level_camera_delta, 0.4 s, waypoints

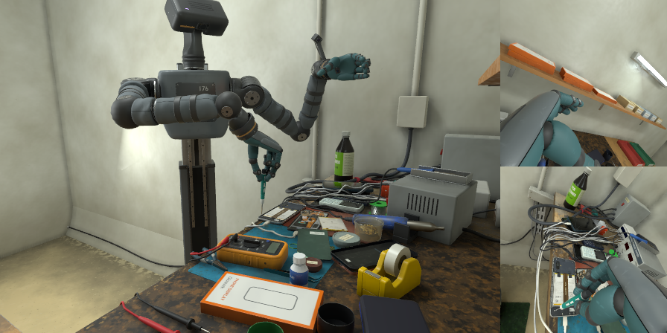R 33 214 842, 0 100 7, 87 -3 48, 3, tips 14 37 124, 24 56 126, 6 53 125, -10 42 59, -21 41 53. L 250 -69 923, -39 24 -89, -87 23 44, 96, tips 15 12 123, 21 -106 124, 4 -106 125, -13 -107 122, -28 -104 102. Camera 342, 0 22 98, 100 1 0

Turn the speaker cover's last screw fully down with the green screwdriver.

R500502501500500500497t500504499i499496499m500498499r500499501l501499501 L500500500500500500500
